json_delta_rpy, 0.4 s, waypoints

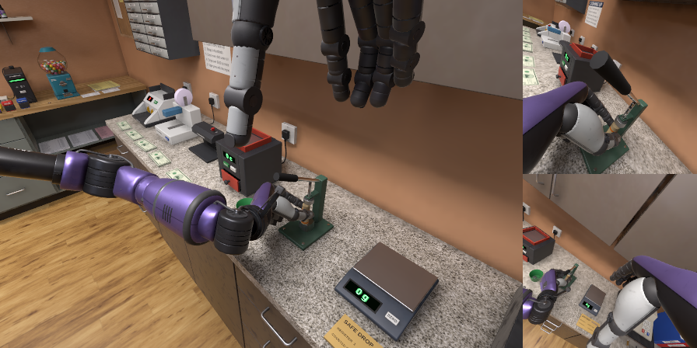R 660 -325 578, 0 0 -100, 100 0 0, 168, tips 26 -19 216, 37 182 218, 7 183 219, -22 184 213, -49 181 180. L 933 -115 104, 79 -30 -53, -34 -94 4, 8, tips 25 -55 217, 28 -100 219, 12 -79 109, -18 -75 98, -39 -73 89. Camera 407 -549 697, 52 65 -56, 76 -64 -3

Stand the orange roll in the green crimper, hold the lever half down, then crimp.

{"right": {"position": {"x": -0.6, "y": 0.2, "z": 0.5}, "rotation": {"roll": 0.0, "pitch": -0.1, "yaw": 0.0}}, "left": {"position": {"x": 11.7, "y": 0.1, "z": 1.9}, "rotation": {"roll": 0.0, "pitch": -0.2, "yaw": -0.2}, "grip": 0.00, "thumb": {"thumb_x": 2.6, "thumb_y": -14.8, "thumb_z": -3.5}, "index": {"index_x": 2.3, "index_y": 15.0, "index_z": -5.2}, "middle": {"middle_x": -0.1, "middle_y": 0.1, "middle_z": -0.3}, "ring": {"ring_x": -0.4, "ring_y": -0.5, "ring_z": -0.3}, "little": {"little_x": 0.9, "little_y": 0.1, "little_z": -0.1}}}
